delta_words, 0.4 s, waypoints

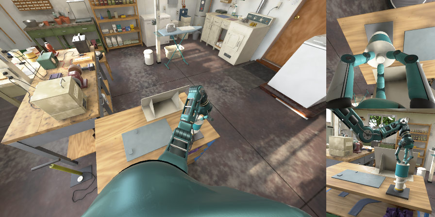R 244 633 424, -2 100 1, -97 -2 26, 33, tips 0 -24 151, 21 12 152, -22 12 152. Base. Camera 1713, 0 78 63, 100 0 0

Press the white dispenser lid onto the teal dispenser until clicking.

R right 1 up 24 tipaway 0 open 5t500498501i502501501m498501501 B500500500
